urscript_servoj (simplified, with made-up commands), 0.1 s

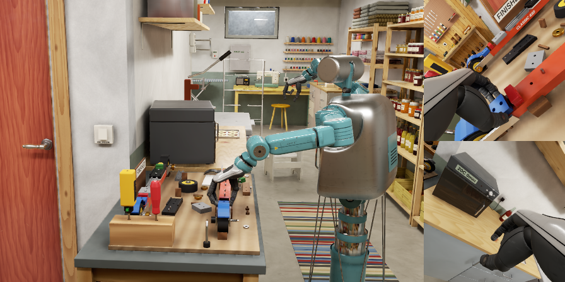R joints 122 76 -78 119 89 -77 31, 460 -307 1218, 17 4 -98, 95 26 18, 21, tips 15 22 125, 15 72 126, 6 44 74. L joints 90 120 -94 83 102 -43 -12, 242 746 979, 1 1 -100, -88 -48 -1, 30, tips 16 -23 124, 24 -68 125, 7 -67 125. Torso joints 304. Base. Camera -487 1968 1495, 52 -83 -21, -84 -54 1
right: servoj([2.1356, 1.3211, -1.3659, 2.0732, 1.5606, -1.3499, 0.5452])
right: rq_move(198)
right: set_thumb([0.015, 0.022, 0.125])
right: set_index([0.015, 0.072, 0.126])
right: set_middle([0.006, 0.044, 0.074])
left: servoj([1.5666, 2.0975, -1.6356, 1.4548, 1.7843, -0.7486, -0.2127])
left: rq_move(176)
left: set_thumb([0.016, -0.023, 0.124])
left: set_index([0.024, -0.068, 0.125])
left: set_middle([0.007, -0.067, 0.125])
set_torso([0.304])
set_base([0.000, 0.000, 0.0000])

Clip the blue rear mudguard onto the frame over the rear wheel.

right: servoj([2.1341, 1.3243, -1.3666, 2.0746, 1.5608, -1.3475, 0.5435])
right: set_thumb([0.016, 0.021, 0.125])
left: servoj([1.5643, 2.1001, -1.6329, 1.4587, 1.7830, -0.7504, -0.2093])
left: rq_move(216)
left: set_thumb([0.017, -0.043, 0.119])
left: set_index([0.023, -0.059, 0.123])
left: set_middle([0.006, -0.058, 0.122])
set_base([0.000, 0.000, 0.0003])
